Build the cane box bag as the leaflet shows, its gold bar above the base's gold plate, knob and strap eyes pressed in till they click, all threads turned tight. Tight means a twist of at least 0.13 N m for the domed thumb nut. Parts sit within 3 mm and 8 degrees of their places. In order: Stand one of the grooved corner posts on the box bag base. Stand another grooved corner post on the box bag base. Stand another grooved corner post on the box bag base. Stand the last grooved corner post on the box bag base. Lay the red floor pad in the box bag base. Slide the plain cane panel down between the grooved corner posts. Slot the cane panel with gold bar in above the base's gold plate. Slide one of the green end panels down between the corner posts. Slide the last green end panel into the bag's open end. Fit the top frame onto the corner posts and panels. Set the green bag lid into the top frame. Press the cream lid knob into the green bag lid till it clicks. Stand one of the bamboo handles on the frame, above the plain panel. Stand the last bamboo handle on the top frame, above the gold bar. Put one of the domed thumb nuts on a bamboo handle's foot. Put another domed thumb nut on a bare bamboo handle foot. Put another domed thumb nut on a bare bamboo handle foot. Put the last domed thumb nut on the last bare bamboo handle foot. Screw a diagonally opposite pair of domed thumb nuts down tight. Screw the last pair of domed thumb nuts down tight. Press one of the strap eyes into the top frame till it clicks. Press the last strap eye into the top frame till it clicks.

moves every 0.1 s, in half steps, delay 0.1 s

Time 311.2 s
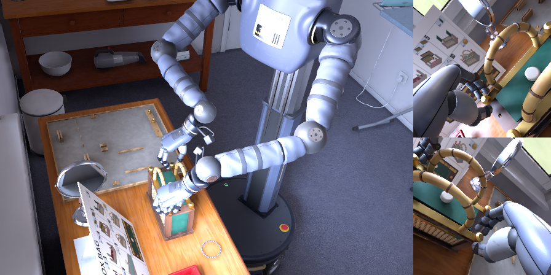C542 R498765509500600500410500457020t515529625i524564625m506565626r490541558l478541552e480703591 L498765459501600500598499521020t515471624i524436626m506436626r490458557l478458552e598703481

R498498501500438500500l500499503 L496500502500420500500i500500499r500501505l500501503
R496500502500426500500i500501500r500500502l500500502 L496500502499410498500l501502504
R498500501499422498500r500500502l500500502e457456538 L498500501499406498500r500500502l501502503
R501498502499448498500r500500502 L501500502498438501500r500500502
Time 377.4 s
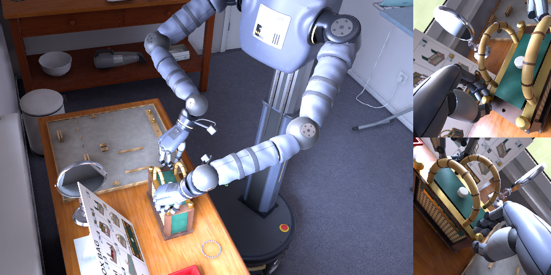C542 R497765509500600500425500433011t515533624i524558625m506560625r490540566l478539560e477702596 L497765459500600500597500475009t515466624i524441625m506442625r490460565l478461558e590698481

Rt501516495i498493498m500493497r500500497l501500497 Li498510497m499508497r500500497
Rt501516494i498492497m500492496r500500497 Lr500500497l501499498
Rt501517494r500500497l501500498 Lm500509496r500500497l500500498
Ri499491497m499491496r500500497l500500498 Lt503481493i498510496r500500497l500500498
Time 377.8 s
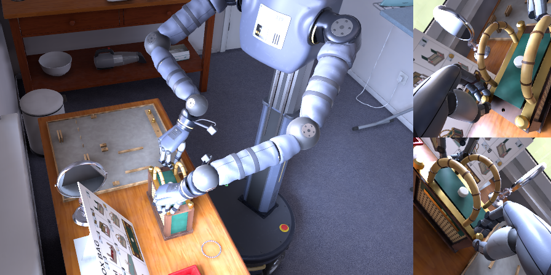C542 R497765509500600500425500433009t516535624i523558625m506559625r490540562l479539556e477702596 L497765459500600500597500475008t515465624i524441626m505443625r490460561l479460555e590698481

Rr500500497l500500498
Rt501518493l500500498 Lt503480493r500499497l500499498
Rm500491496r500501497l500501498 Lt503480492l500499498
R500496500t501519493l500501498 Lt503479492i498510496l500499498
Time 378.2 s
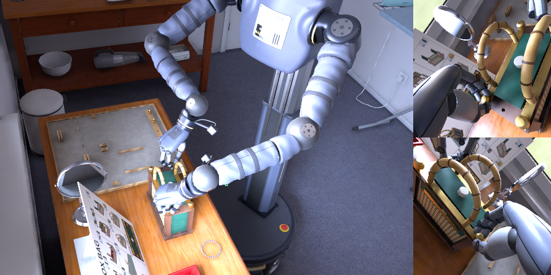C542 R498765509500600500425500433008t516535624i524558625m506558625r490540559l479540554e477702596 L497765459500600500597500475008t515465624i524442625m506443625r490459558l478460553e590698481

Rl500501498 Li497511496m500509495r500499499
Rt501520492i498491496r499501499 Lt503479492l500499499
Ri498490496m500490495l500501499 Lr499499499
Rr500502499 Lt503478491m500510495r499499499
R503498501500514500500t501521491 Lt503475490i498513495m500511495
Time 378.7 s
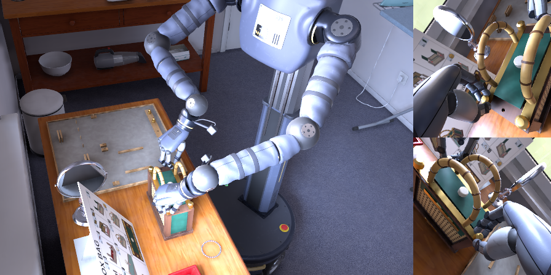C542 R497765509500600500425500434008t516535624i524558625m506559625r490541556l478541551e477702596 L497765459500600500597500475008t515465624i524441625m506442625r490458556l478458551e590698481

R503498501500540500500t501522491m499489495 L501498502500504500500
R502498499500556500500t501522491i497490496e535522465 L501498502500506500500r500499500
R502498499500562500500t503522491m499488494 L501498502500506500500
R500498500500562500500 L501498502500506500500t502483494i497509497m499508497
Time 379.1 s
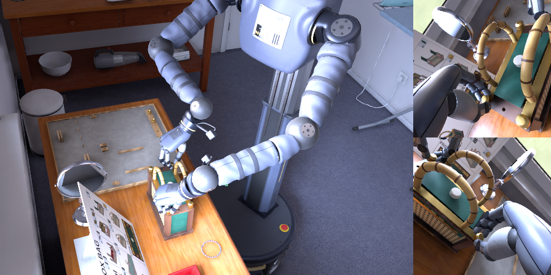C542 R498765509500600500409500459007t512536623i524557625m505559625r490543556l478542551e484706590 L497765459500600500596500472007t515464624i525442625m507442625r490457556l478458551e589698481

R501498502500562500500 L501498502500508500500
R501498502500562500500e544514460 L501498502500508500500
R501498502502564499500 L501498502500506500500i498510496m500508496
R501496502503548501500t507522491m500487494 L500498500499506498500
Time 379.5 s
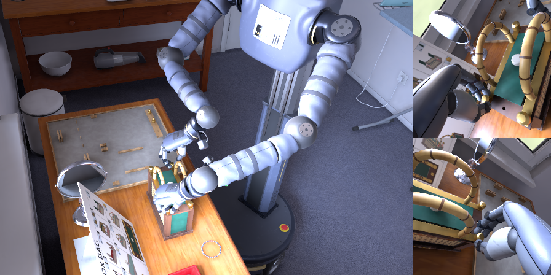C542 R498765509500600499400500505007t512536623i524557624m505559625r490543556l478542551e493710581 L497765459500600500595500467008t516465624i524441626m506443625r490457556l478458551e588697482

R501496502501522502500
R499496503500506500500 Lt501481493i497511496
Lt500481493
R501498502 Lm499509496
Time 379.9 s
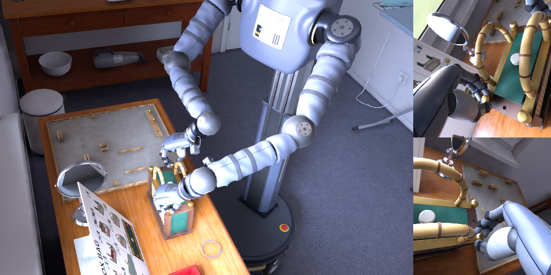C542 R498765509500600500402500521007t512536623i524557624m506559625r490543556l478542551e496711579 L497765459500600500594500465008t516465624i524441625m506443625r490457556l478458551e587697482

Rt506516494i499494498m500491496 Lt500480493i498512496
Rt502505499i500498500m500497499 Lt501479491m499510495
Rt500499500i500501500m500501500 Lt501476490i497514495m500511495
Rt500498500i499502500m500502500
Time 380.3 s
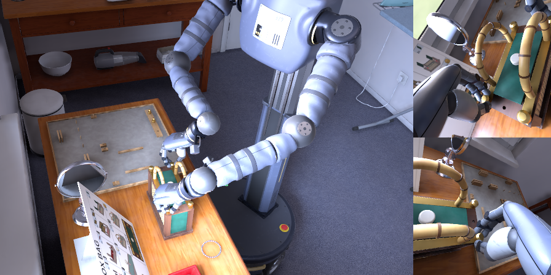C542 R498765509500600500402500521010t512534624i524558625m506561625r490543556l478542551e496711579 L497765459500600500594500465007t516464624i524441626m506443625r490457556l478458551e587697482

R500498500500492500500t500497500i500504500m500503500 Lm500511494
R500498500500462500500t500497500i500504500m500503500
R501498502500432500500e446484541
R499498503500420500500t501498500r500499501l500499501
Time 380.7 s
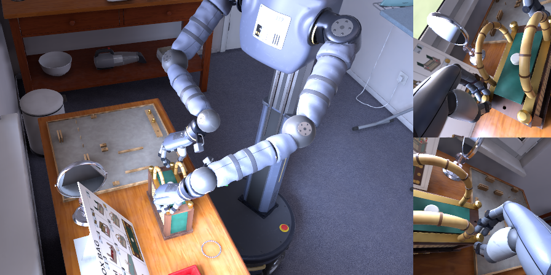C542 R498765509500600500400500494017t512531624i524562625m506564625r490543556l478542551e490709584 L497765459500600500594500465007t516464624i524441626m506443625r490457556l478458551e587697482

R499500503499418498500t502498500i500502500r500497503l500500503
R501500502499416498500t502499500r500498506l500499503e440468552
R503500501500424500500t502499500l501497504
R501498502498456501500r500500503l501498504
